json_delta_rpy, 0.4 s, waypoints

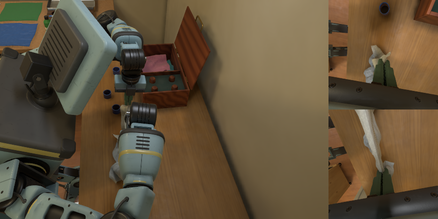R 397 -143 210, -11 -3 -99, 99 0 -11, 2. L 395 114 211, -11 0 -99, 99 0 -11, 2. Base. Camera 356 -593 959, 17 65 -74, 98 -18 7

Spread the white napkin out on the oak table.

{"right": {"position": {"x": 40.5, "y": 1.3, "z": -33.3}, "rotation": {"roll": -0.1, "pitch": -0.4, "yaw": -0.1}, "grip": 0.03}, "left": {"position": {"x": 40.5, "y": 0.1, "z": -34.4}, "rotation": {"roll": 0.0, "pitch": -0.3, "yaw": 0.0}, "grip": 0.03}, "base": {"forward": 0.3, "left": 0.1, "turn_left": 0.0}}
